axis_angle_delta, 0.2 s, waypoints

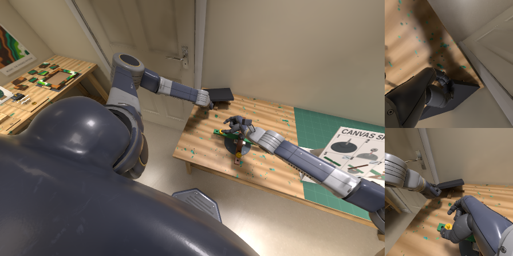R 479 104 133, -18 67 -72, 96 27 0, 23, tips 15 20 124, 15 74 125, 6 43 74, -10 40 66, -21 39 60. L 631 299 98, 93 26 -25, 21 18 96, 12, tips 17 -44 122, 24 -72 126, 6 -70 128, -10 -42 60, -21 -40 55. Base. Head 34 57. Camera 92 40 679, 44 30 -84, 56 -83 0

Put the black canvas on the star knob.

right position: 0.0 0.0 0.0; gripper: 2.4; thumb: 0.0 0.0 0.0; index: 0.0 0.0 0.0; middle: 0.0 0.0 0.0; ring: 0.0 0.1 0.0; little: 0.0 0.0 0.0
left position: -0.6 -0.2 0.0; rotation: 0.26 -0.96 0.00 3.1; gripper: 0.0; thumb: 0.2 -1.6 -0.8; index: 0.0 0.2 -0.1; middle: -0.1 1.5 -0.5; ring: 0.0 0.0 -0.1; little: 0.0 0.0 0.0
base: 0.0 0.0 0.0
